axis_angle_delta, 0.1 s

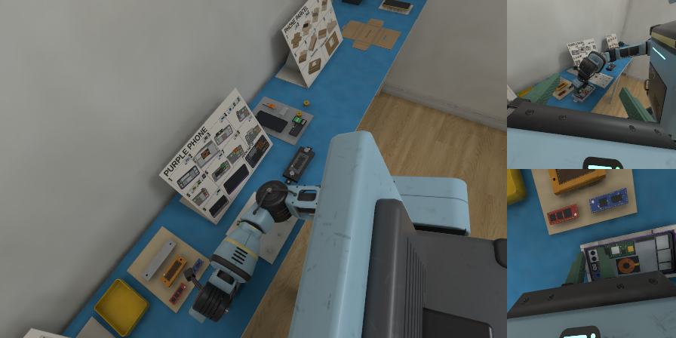R 513 53 888, 35 0 -94, -26 -96 -10, 24. L 341 329 1188, 29 -94 -16, -95 -26 -15, 110. Base. Camera 272 21 1760, 23 -44 -87, -95 -30 -10

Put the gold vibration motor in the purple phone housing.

right position: -0.3 -1.3 2.7; rotation: -0.48 -0.37 -0.80 0.9
left position: 0.0 0.0 0.0
base: 0.0 0.0 0.0
